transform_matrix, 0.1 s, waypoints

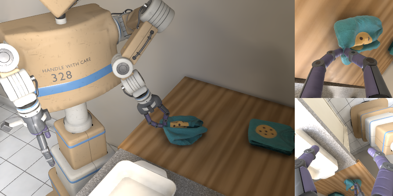R 330 -218 1085, 4 13 -99, -96 28 0, 106, tips 0 -62 146, 0 61 146. L 349 211 973, 20 43 -88, 37 80 47, 0, tips 0 7 147, 0 -9 148. Base. Camera 1015 -357 1720, -65 48 -58, 60 80 0
right matrix: -0.279 -0.959 0.041 0.330 -0.950 0.282 0.135 -0.218 -0.141 -0.001 -0.990 1.085; gripper: 0.106; thumb: 0.000 -0.062 0.146; index: 0.000 0.061 0.146
left matrix: -0.907 0.371 0.199 0.349 0.421 0.801 0.426 0.211 -0.001 0.470 -0.882 0.973; gripper: 0.000; thumb: 0.000 0.007 0.147; index: 0.000 -0.009 0.148
base: 0.000 0.000 0.000

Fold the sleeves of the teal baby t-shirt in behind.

right matrix: -0.279 -0.959 0.041 0.330 -0.950 0.282 0.136 -0.219 -0.142 -0.001 -0.990 1.085; index: 0.000 0.061 0.147
left matrix: -0.907 0.382 0.177 0.338 0.421 0.820 0.388 0.187 0.003 0.426 -0.905 0.965; thumb: 0.000 -0.029 0.122; index: 0.000 0.041 0.107
base: 0.000 0.000 0.001
